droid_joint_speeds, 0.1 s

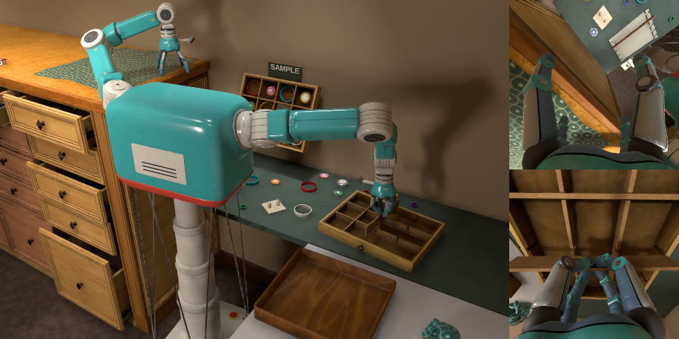R joints 57 100 -101 99 92 -48 70, 282 -617 82, -7 -11 -99, 52 -86 6, 5, tips 0 -9 122, 10 0 123, 0 9 122, -9 0 122. L joints 97 76 -60 107 -63 109 -31, 386 289 461, 0 0 -100, 0 -100 0, 126, tips 0 73 123, 73 0 123, 0 -73 123, -73 0 123. Torso joints 541. Base. Camera -1083 -797 1021, 78 38 -50, 43 -90 -2

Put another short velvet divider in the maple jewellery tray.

[-0.01, -0.06, -0.02, 0.04, -0.24, 0.00, 0.24, 1.00, 0.000, 0.000, 0.000, 0.000, 0.000, 0.000, 0.000, 0.000, 0.000, 0.000, 0.000, 0.000, 0.00, 0.00, 0.00, 0.00, 0.00, 0.00, 0.00, 0.00, 0.000, 0.000, 0.000, 0.000, 0.000, 0.000, 0.000, 0.000, 0.000, 0.000, 0.000, 0.000, 0.000, 0.000, 0.000, 0.00]
